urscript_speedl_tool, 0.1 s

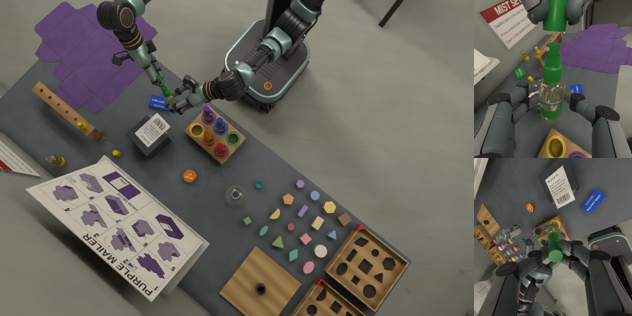R -242 987 415, 25 91 -33, -31 40 86, 10, tips 0 -13 145, 12 15 146, -12 13 146. L -212 1080 384, -85 53 0, 20 31 93, 31, tips 0 22 144, 12 -26 147, -12 -26 147. Base. Camera 1303, 0 99 17, 100 0 0

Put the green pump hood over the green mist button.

speedl(in_tool([-0.001, -0.001, 0.013, -0.09, -0.12, 0.06]), a=5) # right
rq_move(255) # right
set_thumb([0.000, 0.000, 0.000]) # right
set_index([0.000, 0.000, 0.000]) # right
set_middle([0.000, 0.000, 0.000]) # right
speedl(in_tool([0.000, 0.000, 0.000, 0.00, 0.00, 0.00]), a=5) # left
rq_move(224) # left
set_thumb([0.000, 0.000, 0.000]) # left
set_index([0.000, 0.000, 0.000]) # left
set_middle([0.000, 0.000, 0.000]) # left
set_base([0.000, 0.000, 0.00])
